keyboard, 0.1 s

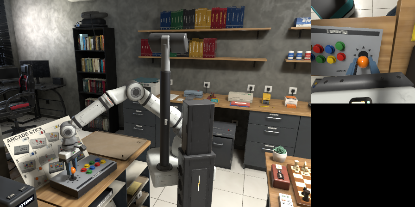R -425 635 1020, 0 100 0, -34 0 -94, 32. Base. Camera 1533, 0 27 96, 100 0 0

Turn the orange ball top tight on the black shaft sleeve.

> e12 x31
